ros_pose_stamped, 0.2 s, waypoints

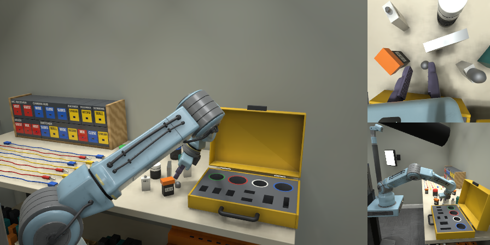R 616 -48 59, -12 49 -86, 97 24 0, 34. Base. Camera -336 -465 544, 89 37 -27, 38 -93 -2
pose: {position: {x: 0.6163, y: -0.0477, z: 0.0593}, orientation: {x: -0.593, y: -0.761, z: -0.162, w: 0.205}}
gripper: {position: 0.0345}
base: {forward: 0.0000, left: 0.0000, turn_left: 0.000}

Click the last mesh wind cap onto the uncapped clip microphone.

pose: {position: {x: 0.6163, y: -0.0477, z: 0.0514}, orientation: {x: -0.593, y: -0.762, z: -0.161, w: 0.204}}
base: {forward: -0.0001, left: 0.0000, turn_left: -0.001}
